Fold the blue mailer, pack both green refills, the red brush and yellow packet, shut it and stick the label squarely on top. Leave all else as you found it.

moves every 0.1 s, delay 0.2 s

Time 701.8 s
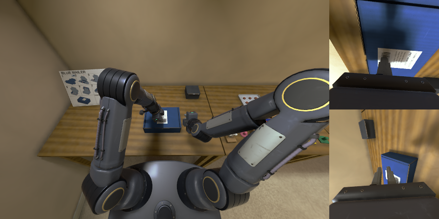C553 R535646345489564576502577436014e574539287 L497673353531595500499500600000e470553309 E500553

R526472504500499500540 L475456497500500500540
R516483503500500500540 L461460496500500500540e478479476
R505494501500500499540 L452468495500500500540
R499499500500500499533 L448470495500500500540
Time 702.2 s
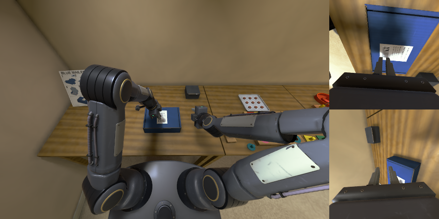C553 R546635348488564576502577436033e580535264 L492658352531595501499500600016e466544300 E500553

L449471495500500500535
L458476495
L470483497
L484491498
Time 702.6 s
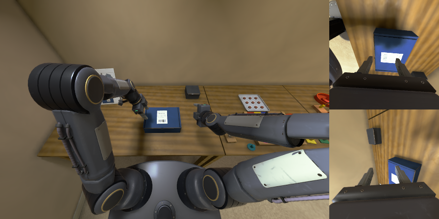C553 R547633348489564576503577436071e580534262 L471645350531595501499499600074e453538290 E500553

L495497499
hold
hold
hold
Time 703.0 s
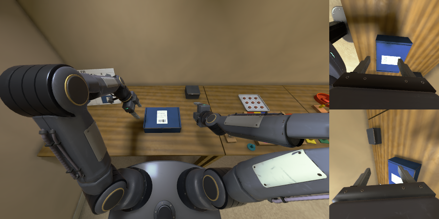C553 R547633348489564576503577436080e580534262 L462640350531595501499500600080e449536287 E500553

hold
hold
hold
hold
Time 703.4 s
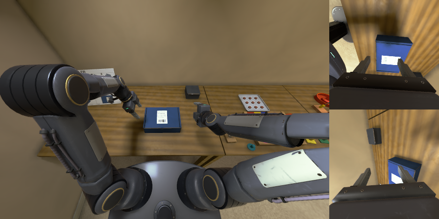C553 R547633348489564576503577436080e580534262 L462640350531595501499500600080e449536287 E500553

hold
hold
hold
hold
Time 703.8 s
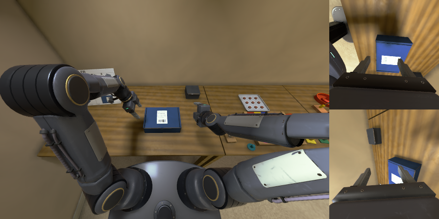C553 R547633348489564576503577436080e580534262 L462640350531595501499500600080e449536287 E500553

done
